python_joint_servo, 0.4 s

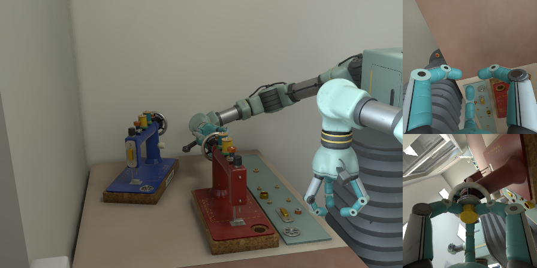R joints 60 47 -73 58 -44 102 -77, 535 -213 166, -6 100 1, -87 -5 -50, 27, tips 0 -23 132, 17 10 132, -19 11 132. L joints 90 67 -83 132 -125 117 44, 359 301 168, 0 0 -100, 95 30 0, 33, tips 0 24 133, 21 -12 132, -21 -12 132. Torso joints 349. Base. Camera 711 1112 600, -10 -95 -29, -99 11 -3
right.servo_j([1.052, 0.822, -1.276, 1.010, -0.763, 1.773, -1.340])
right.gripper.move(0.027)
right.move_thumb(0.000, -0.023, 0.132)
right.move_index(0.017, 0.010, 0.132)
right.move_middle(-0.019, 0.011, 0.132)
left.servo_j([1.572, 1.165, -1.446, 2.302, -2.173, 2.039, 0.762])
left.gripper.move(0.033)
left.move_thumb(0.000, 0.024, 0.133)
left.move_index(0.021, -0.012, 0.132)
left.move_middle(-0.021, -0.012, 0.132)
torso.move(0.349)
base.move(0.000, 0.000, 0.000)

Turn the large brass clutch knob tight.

right.servo_j([1.137, 0.834, -1.457, 1.012, -0.643, 1.755, -0.354])
right.gripper.move(0.011)
right.move_thumb(0.000, -0.009, 0.124)
right.move_index(-0.002, -0.001, 0.118)
right.move_middle(0.001, -0.001, 0.118)
left.servo_j([1.572, 1.164, -1.446, 2.301, -2.174, 2.039, 0.761])
left.move_index(0.021, -0.013, 0.133)
left.move_middle(-0.022, -0.013, 0.133)
